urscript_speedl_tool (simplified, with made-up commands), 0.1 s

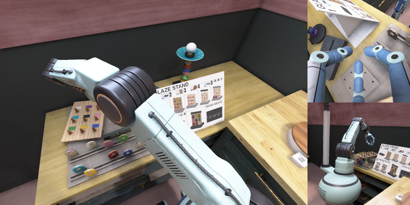R -153 456 404, 74 67 3, -57 65 -50, 25, tips 0 -21 146, 18 10 147, -18 10 146. Base. Camera 697, 0 75 66, 100 0 0

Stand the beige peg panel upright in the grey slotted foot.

speedl(in_tool([0.000, 0.000, 0.000, 0.00, 0.00, 0.00]), a=5)
rq_move(206)
set_thumb([0.000, 0.000, 0.000])
set_index([0.000, 0.000, 0.000])
set_middle([0.000, 0.000, 0.000])
set_base([0.001, 0.074, 0.00])
